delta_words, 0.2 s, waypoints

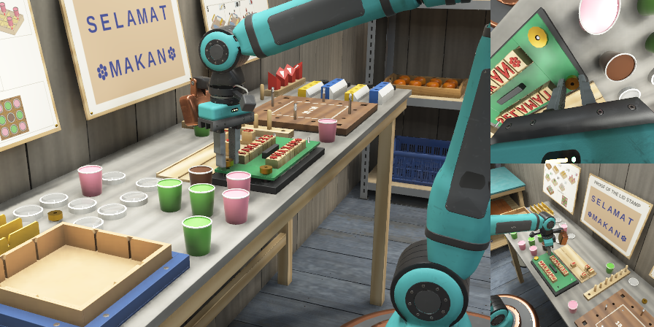R -41 404 1255, 0 100 0, -72 0 -69, 25. Camera 455, 0 31 95, 100 1 0

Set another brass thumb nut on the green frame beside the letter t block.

R right 1 down 1 cw 57 close 10
